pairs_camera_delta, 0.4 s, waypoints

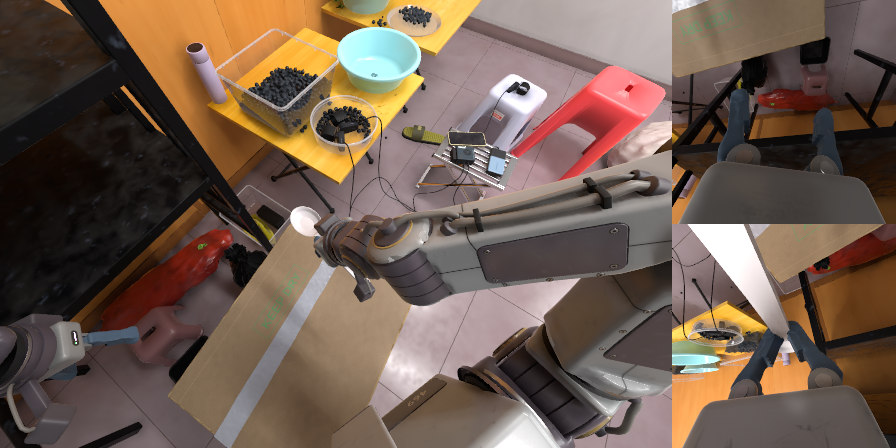R -22 29 467, -36 0 93, -73 63 -28, 2. L -340 184 357, 0 41 91, -85 48 -21, 72. Base. Head -32 66. Camera 665, 0 -41 -91

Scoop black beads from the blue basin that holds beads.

R: position x=-1 y=+0 z=+0 rotation rx=+0.0 ry=-0.1 rz=+0.0 grip=-2 | L: position x=-1 y=+0 z=+0 rotation rx=-0.1 ry=-0.1 rz=+0.0 | base forward=+72 left=-87 turn_left=+12.5
